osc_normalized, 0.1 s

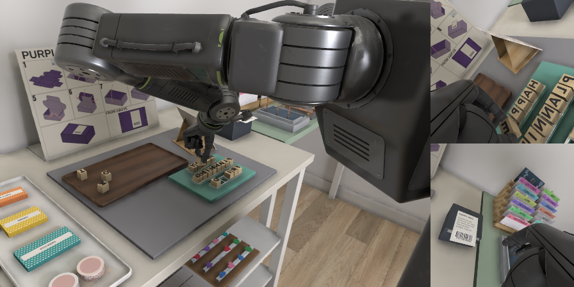R 552 -134 1050, 0 0 -100, 100 0 0, 81, tips 13 -10 103, 18 89 104, 3 90 105, -11 90 102, -24 88 86. L 436 185 880, -7 -1 -100, -98 -20 7, 7, tips 12 -25 104, 13 -52 105, 6 -37 54, -8 -33 49, -18 -34 44. Base. Camera -247 459 1275, 82 -37 -43, -37 -92 9

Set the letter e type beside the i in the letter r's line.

[0.000, 0.000, 0.000, 0.000, 0.000, 0.000, -1.00, 0.000, 0.000, 0.000, 0.000, 0.000, 0.000, 0.000, 0.000, 0.000, 0.000, 0.000, 0.000, 0.000, 0.000, 0.000, -0.069, -0.100, -0.022, 0.001, -0.021, 0.120, 1.00, 0.000, 0.000, 0.000, 0.000, 0.000, 0.000, 0.000, -0.006, -0.004, -0.006, -0.006, -0.005, 0.000, 0.000, 0.000, 0.000, 0.000, 0.000]
